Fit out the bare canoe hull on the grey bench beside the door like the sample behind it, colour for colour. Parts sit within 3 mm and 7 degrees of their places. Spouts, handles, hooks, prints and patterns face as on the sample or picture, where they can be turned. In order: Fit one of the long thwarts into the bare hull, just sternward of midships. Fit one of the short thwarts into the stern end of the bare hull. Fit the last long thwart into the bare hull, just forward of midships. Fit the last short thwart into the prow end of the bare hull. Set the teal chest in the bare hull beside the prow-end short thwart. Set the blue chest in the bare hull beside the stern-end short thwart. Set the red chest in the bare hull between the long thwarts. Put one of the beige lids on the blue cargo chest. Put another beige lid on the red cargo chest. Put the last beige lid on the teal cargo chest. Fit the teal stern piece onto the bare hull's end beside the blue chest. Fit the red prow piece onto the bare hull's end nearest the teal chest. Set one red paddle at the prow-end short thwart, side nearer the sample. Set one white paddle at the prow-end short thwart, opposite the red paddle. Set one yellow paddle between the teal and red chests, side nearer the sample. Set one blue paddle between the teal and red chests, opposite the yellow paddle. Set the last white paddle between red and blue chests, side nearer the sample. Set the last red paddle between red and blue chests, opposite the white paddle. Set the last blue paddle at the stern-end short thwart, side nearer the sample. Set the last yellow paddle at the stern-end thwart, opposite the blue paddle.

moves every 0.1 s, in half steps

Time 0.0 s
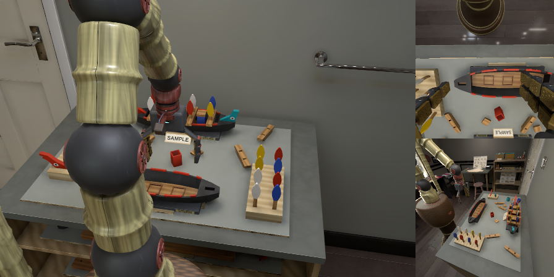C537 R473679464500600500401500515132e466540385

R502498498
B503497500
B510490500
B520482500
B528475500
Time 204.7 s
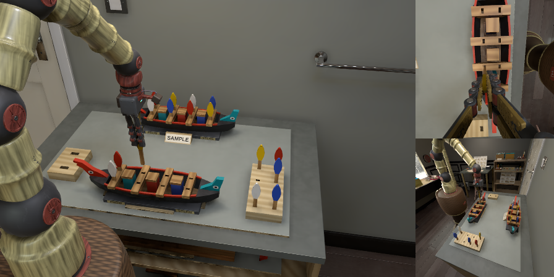C537 R442686497500600500481500402006e418547422

R492544498
R500530496
R502512496
hold
hold
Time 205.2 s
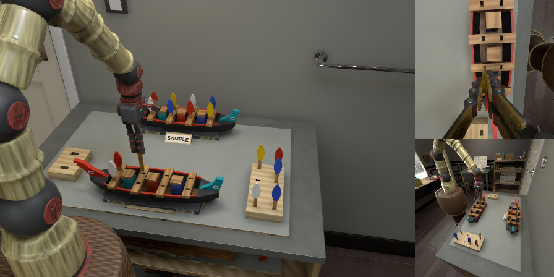C537 R441692497499600500481500402006e419550425

hold
R500498498
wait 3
R502498498
R504498498
hold
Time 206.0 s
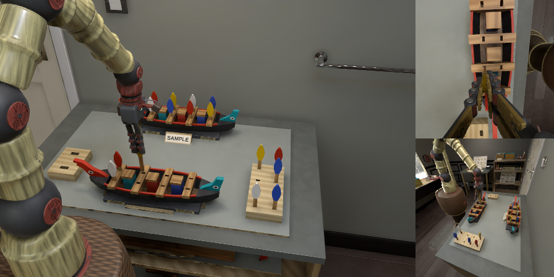C537 R441693497500600500481500402006e420550426

hold
hold
R500498496
R500502496
R500506498
R500508498
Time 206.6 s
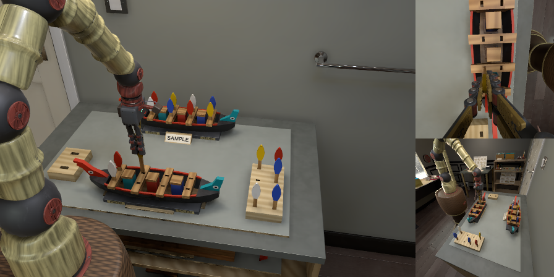C537 R441694497500600500481500402006e420550426

R500508498
R500508498
R500508498
R500508498
R500508498
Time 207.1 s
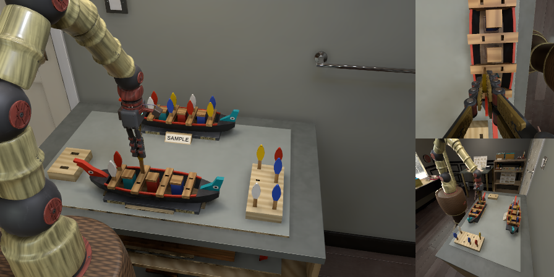C537 R441697497500600500481500402006e420552428

R500508498
R500508498
R500508498
R500508498
R500508498
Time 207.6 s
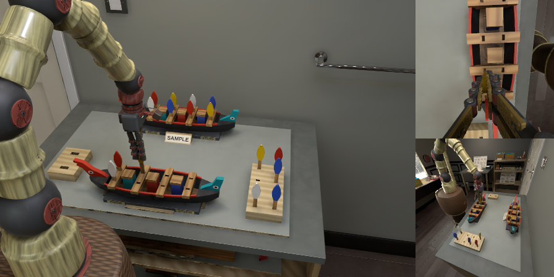C537 R441700497500600500481500402006e421553430

R500508498
R500508496
R500508496
R500508496
R500508498
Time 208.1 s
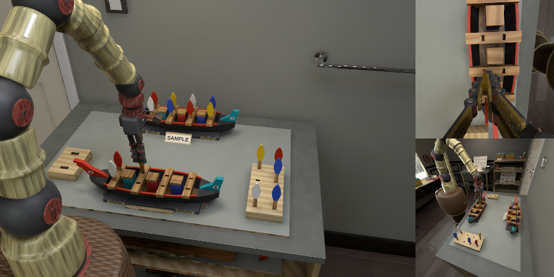C537 R441703497500600500481500402006e421554431

R500510498
R500510498
R500508498
R500506498
R500508498
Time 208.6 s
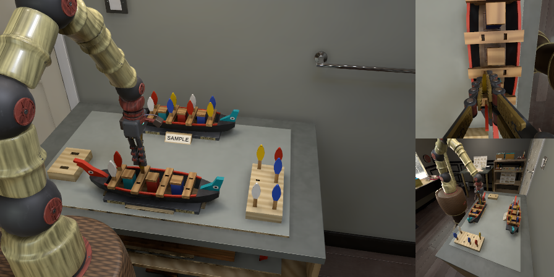C537 R441706497500600500481500402006e422556433

R500508498
R500508498
R500506498
R500498498
hold
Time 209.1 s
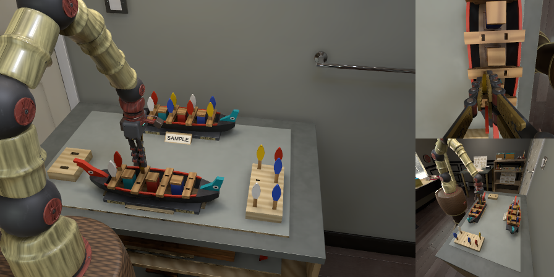C537 R441707497500600500481500402006e422556434

hold
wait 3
R500498498500500500514
hold
hold
hold
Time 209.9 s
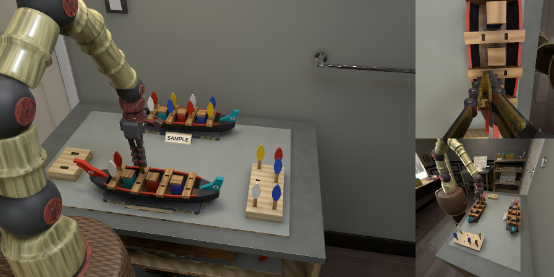C537 R441707497500600500481500402008e422556434

hold
hold
R500490496
R502474496
R504454498
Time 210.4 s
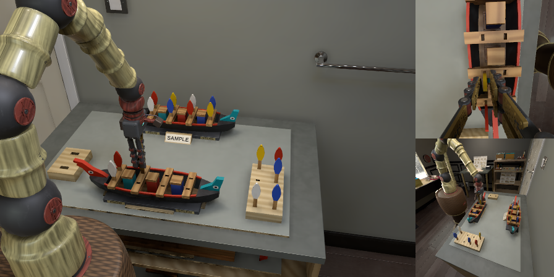C537 R441705497500600500481500402020e422555433

R510430496
R526424491
R557440480
R585466471
R599480469
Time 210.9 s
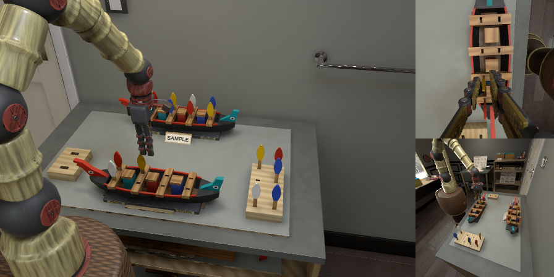C537 R452690494500600500481500402020e423549423

R603486469
R601488469
R599492467
R599494467
R599496467
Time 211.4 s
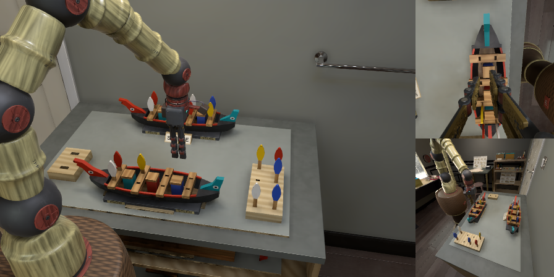C537 R479688486499600500481500402020e434550421

R599496467
R599498467
R599500469
R597502469
R597502469
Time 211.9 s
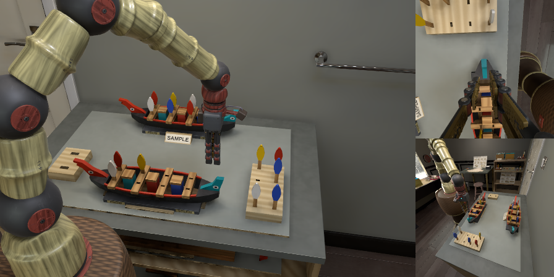C537 R504688479499600500481500402020e447554421

R597502467
R597506467
R597508467
R595510469
R593512471
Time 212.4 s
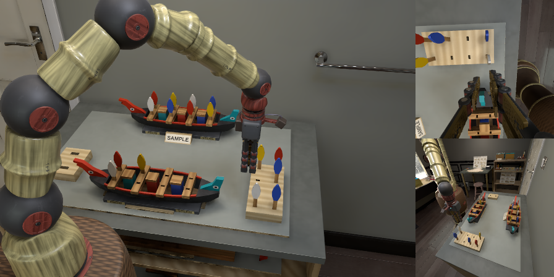C537 R531690471499600500481500402020e462561421

R583514471
R573516476
R557518480
R542520485
R522520491
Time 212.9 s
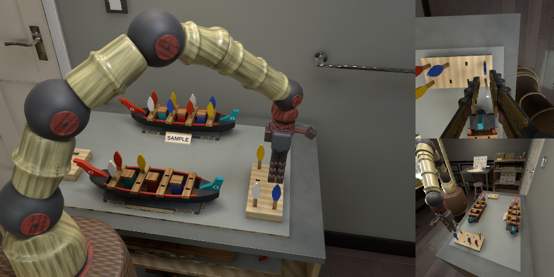C537 R552696464499600500481499402020e474570421

R508516496
R500508498
hold
hold
hold
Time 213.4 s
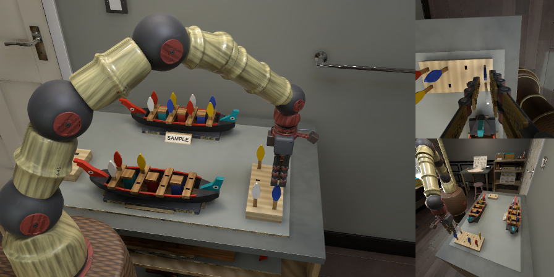C537 R553698464500600500481500402020e476572422

hold
R496496498
hold
hold
R496496498
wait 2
R498504498
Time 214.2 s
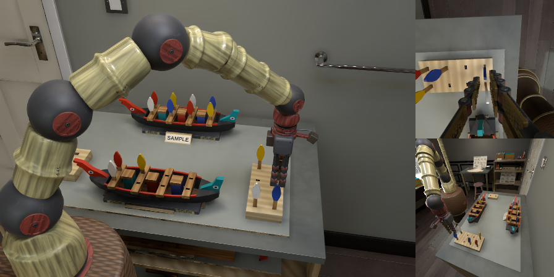C537 R553698464500600500481500402020e476572422

R498518498
R498532498
R498538498
R498540498
R498536498
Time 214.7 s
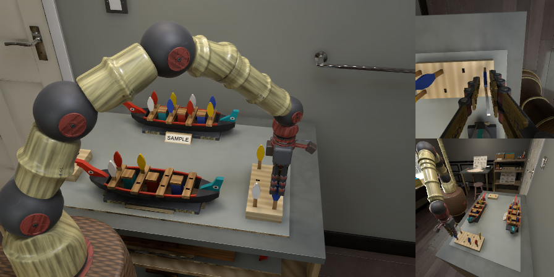C537 R553708464500600499481499402020e479576423

R496528498
R496520496
R498510498
R498500498
hold
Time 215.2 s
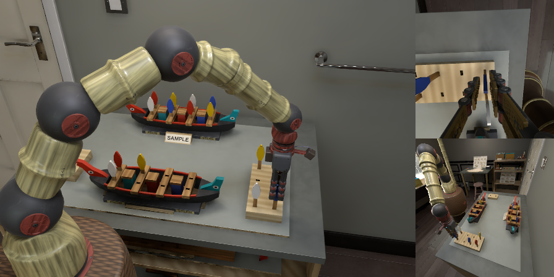C537 R553713464500600500481500402020e480579424

hold
R496496498500500500480
hold
hold
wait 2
R498496498
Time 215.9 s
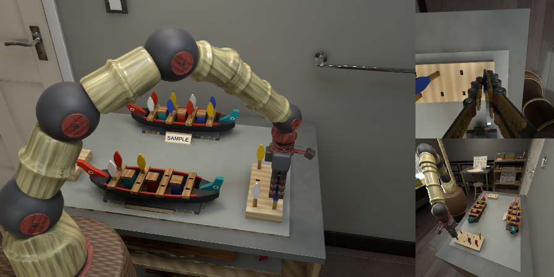C537 R553713464500600499481499402006e480579424

hold
hold
hold
R498488498
R498476498
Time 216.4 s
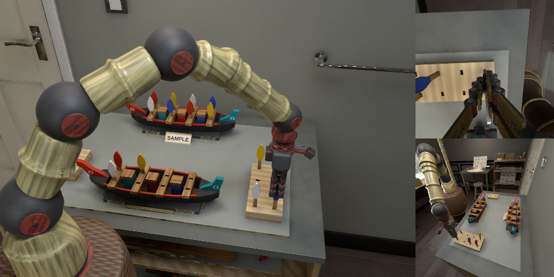C537 R553712464500600500481500402006e480579424

R498466498
R498464498
R498458498
R498450498
R498446498
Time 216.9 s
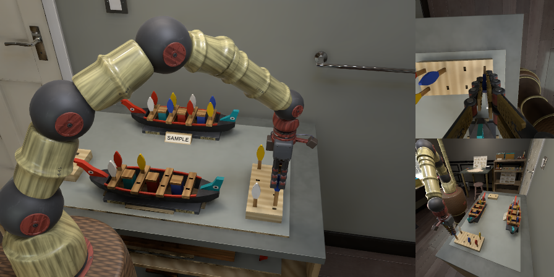C537 R553701464500600500481500402006e477574422

R498452498
R498460498
R498470500
R498482500
hold
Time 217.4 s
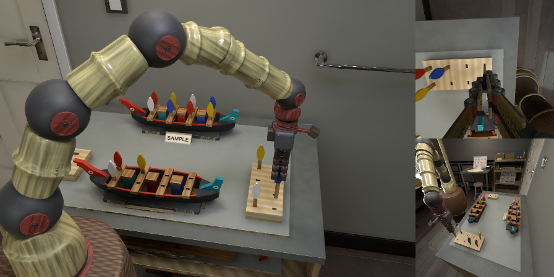C537 R553694464500600499481499402006e474570421

R498496498
hold
hold
R496482498
R496462498
R488434500
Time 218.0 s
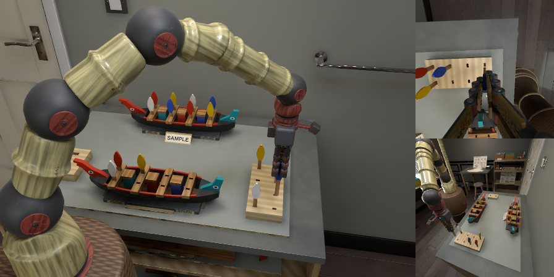C537 R553689464500600500481500402006e473568420

R476412501
R458404505
R442410510
R424432515
R408458515
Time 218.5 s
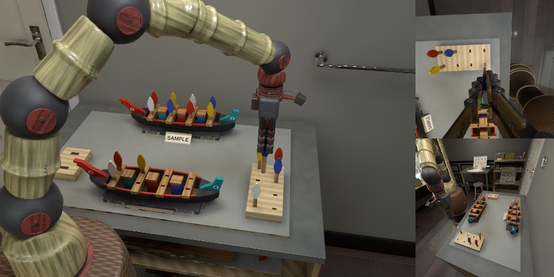C537 R538668467501600500481500402006e459556416

R397480517
R393490518
R391498518
R391498518
R393496518
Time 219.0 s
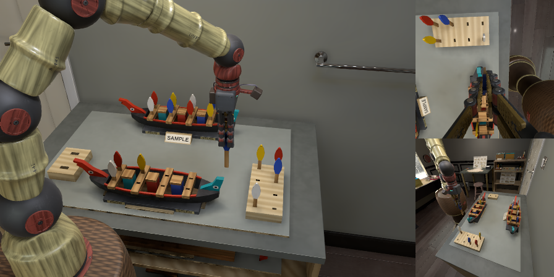C537 R510667472501600500481500402006e441547413

R393498518
R393498518
R393496520
R393496518
R393498518
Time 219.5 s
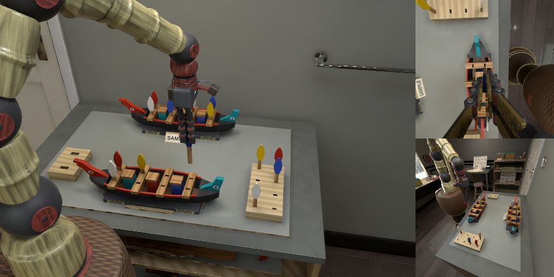C537 R482667477501600499481500402006e427543408

R393498520
R393498520
R393500518
R393502518
R401520517
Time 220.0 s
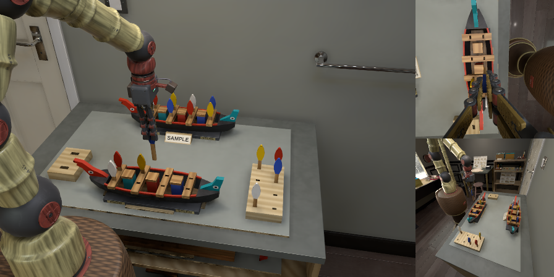C537 R453668482501600499481500402006e416540403

R410544515
R430566512
R452576510
R474574503
R490564498
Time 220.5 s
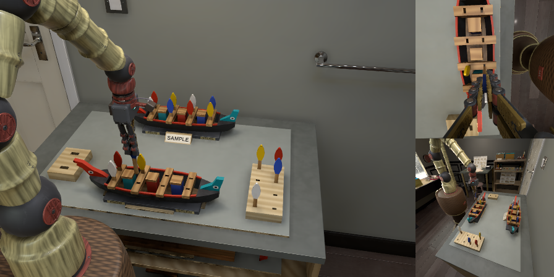C537 R439684485500600499481499402006e415544412

R498546496
R500532496
R502516498
R502506498
hold
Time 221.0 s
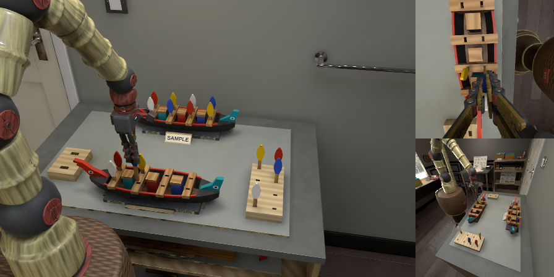C537 R439692484500600500481500402006e417547416

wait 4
R504498498
hold
hold
hold
R500498498
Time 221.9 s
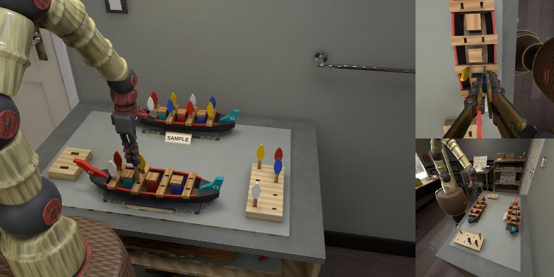C537 R439692484500600500481500402006e417547417

R498500498
R498504498
R500508498
R502508498
R502508498
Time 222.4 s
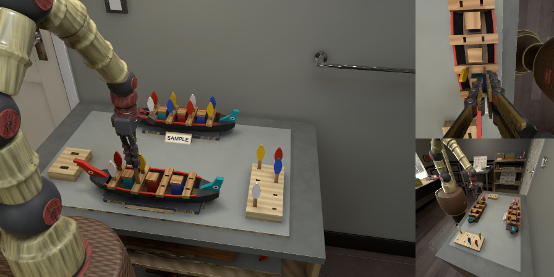C537 R439695485500600499481499402006e418548418

R500508498
R500508496
R500508498
R500508498
R500508498
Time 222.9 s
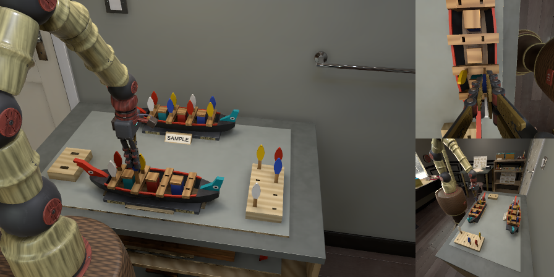C537 R439698484500600499481499402006e418549420

R502508498
R502508498
R500508498
R500510496
R500510496
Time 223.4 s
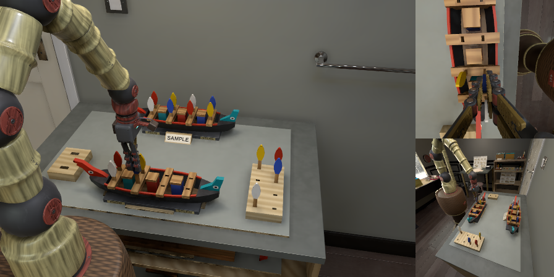C537 R439701484500600499481499402006e419550422

R500508498
R500508498
R500508498
R500508498
R500508498
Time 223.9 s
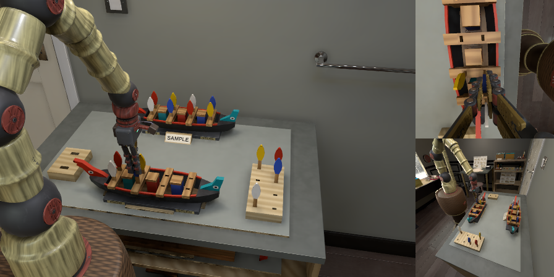C537 R439704485500600499481499402006e419551424

R500508498
R500508498
R500508498
R500510496
R500510496
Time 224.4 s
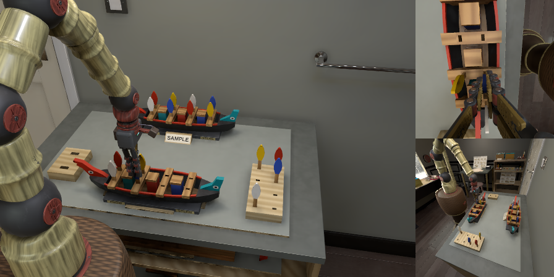C537 R439707485500600500481500402006e420553426

R500506496
R500498498
hold
hold
hold
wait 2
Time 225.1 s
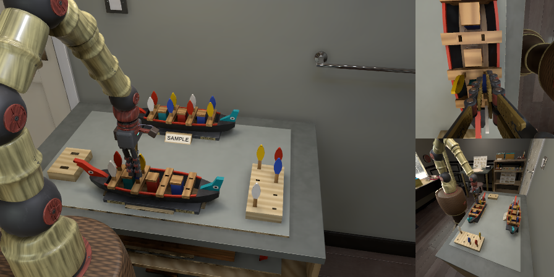C537 R439707485500600499481499402006e420553426

R500498496502500500514
hold
R500498498500500500500
hold
hold
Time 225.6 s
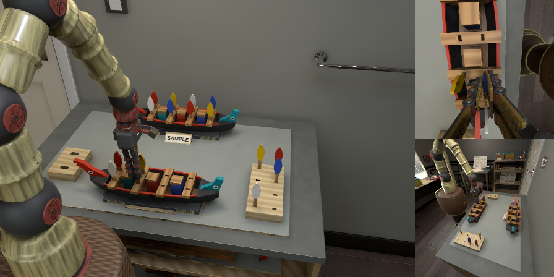C537 R439707484500600500481500402009e420553426

R502496498
hold
hold
R500490496
R500472498
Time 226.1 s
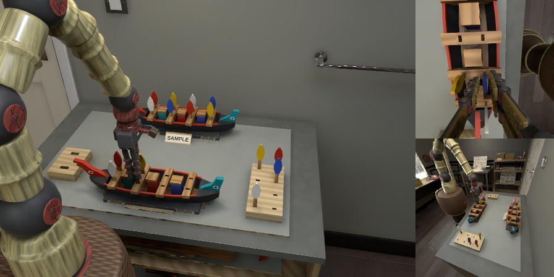C537 R439706484500600500481500402020e420553426

R504450498
R516426495
R536422491
R568442486
R595468481
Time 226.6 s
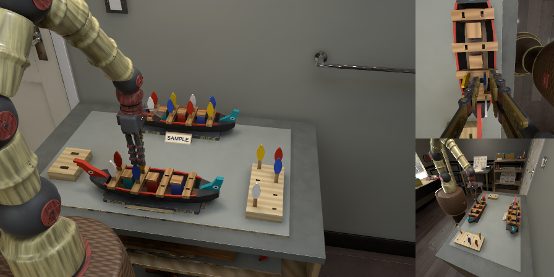C537 R446691483500600500481500402020e419546415

R609482480
R609488480
R607490478
R607492476
R607494476
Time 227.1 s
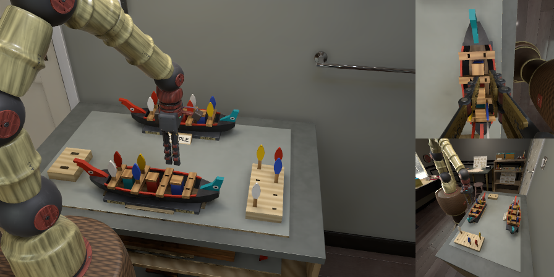C537 R472688479499600500481500402020e430548416

R607498478
R607502478
R607504478
R605504478
R605506478
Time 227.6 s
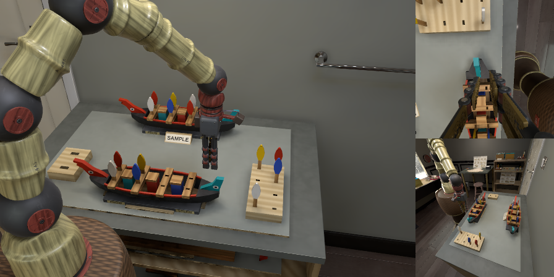C537 R501688474499600500481500402020e445553418

R605510478500500498500
R601514479
R593516481
R581520483
R564524486
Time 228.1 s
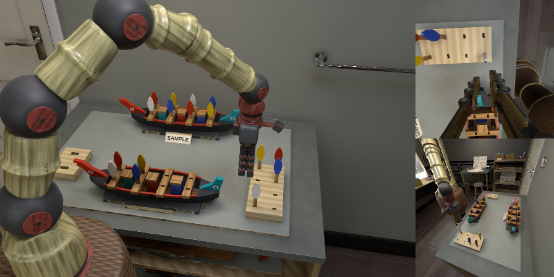C537 R531692468499600500481500402020e461561421

R546524488
R524524493
R508518496
R500508498
hold
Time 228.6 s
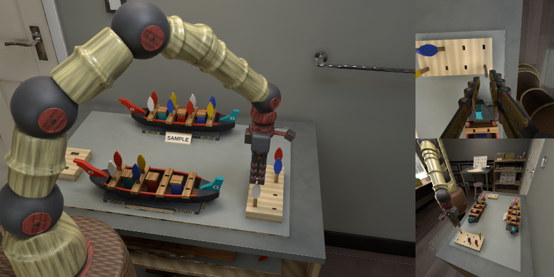C537 R537698467499600500481500402020e467566422

hold
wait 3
R496496498
hold
hold
hold
